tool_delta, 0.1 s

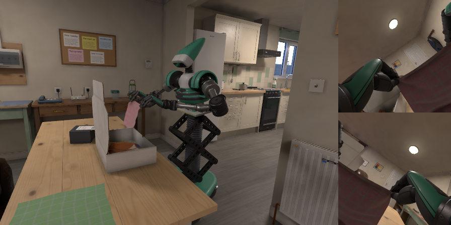R -273 212 1383, -71 48 -52, -39 -88 -28, 0, tips 12 41 124, 21 46 124, 3 46 125, -12 47 122, -28 86 110. L -173 218 1203, -83 48 -30, 45 88 16, 0, tips 15 -42 124, 21 -50 126, 6 -46 124, -13 -47 121, -28 -49 109. Base. Camera 1205, 1 21 98, 100 -3 0

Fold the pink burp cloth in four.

R500500500500500500500t508536480i497480489m503491495 L500500500t505465480i497524488m499509494r500500500l500500500
